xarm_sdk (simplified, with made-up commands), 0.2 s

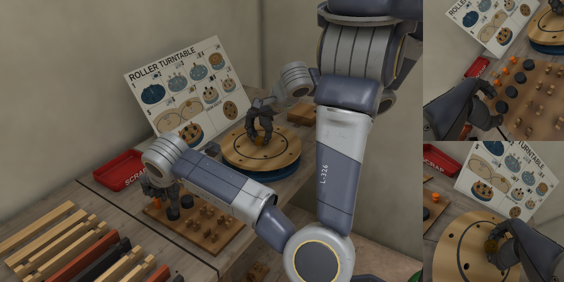R 404 21 871, 0 0 -100, 98 -20 0, 24, tips 11 28 123, 25 65 125, 7 69 125, -11 42 56, -22 42 51. L 424 351 859, 0 0 -100, -92 38 0, 42, tips 15 -19 125, 24 -75 125, 7 -76 125, -10 -40 66, -21 -39 60. Base. Camera -106 714 1413, 61 -59 -53, -74 -67 -9
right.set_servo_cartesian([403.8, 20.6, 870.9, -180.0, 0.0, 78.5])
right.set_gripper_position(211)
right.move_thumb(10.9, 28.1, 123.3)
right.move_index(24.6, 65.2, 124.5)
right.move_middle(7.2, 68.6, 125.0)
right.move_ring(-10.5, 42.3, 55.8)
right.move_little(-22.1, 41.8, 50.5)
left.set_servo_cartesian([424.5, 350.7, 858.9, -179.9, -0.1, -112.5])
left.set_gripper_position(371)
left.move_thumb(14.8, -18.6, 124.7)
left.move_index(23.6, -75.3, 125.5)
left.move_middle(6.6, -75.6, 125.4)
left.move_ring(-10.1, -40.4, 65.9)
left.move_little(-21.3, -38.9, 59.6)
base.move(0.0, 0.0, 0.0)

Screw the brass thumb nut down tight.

right.set_servo_cartesian([405.1, 19.6, 871.2, -179.9, 0.1, 58.5])
right.set_gripper_position(76)
right.move_thumb(18.9, 53.1, 114.3)
right.move_index(22.3, 54.7, 121.3)
right.move_middle(5.2, 53.6, 119.0)
right.move_ring(-10.7, 42.6, 55.6)
right.move_little(-21.6, 41.8, 50.4)
left.set_servo_cartesian([424.4, 350.5, 859.0, -179.9, -0.1, -112.5])
left.move_thumb(14.9, -18.4, 124.7)
left.move_index(23.6, -75.4, 125.5)
left.move_middle(6.6, -75.7, 125.4)
left.move_ring(-10.2, -40.7, 65.2)
left.move_little(-21.4, -39.4, 59.1)
base.move(0.0, -0.1, 0.0)
